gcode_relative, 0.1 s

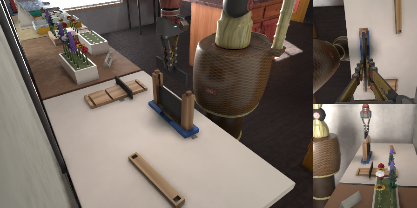R 444 -50 257, 0 0 -100, 96 -29 0, 7. Base. Camera 1081 458 628, -60 -57 -56, -66 75 -4

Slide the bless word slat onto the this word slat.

G91 G1 X0.8 Y0.7 Z-2.7 A0.0 B0.0 C0.0 S0.2
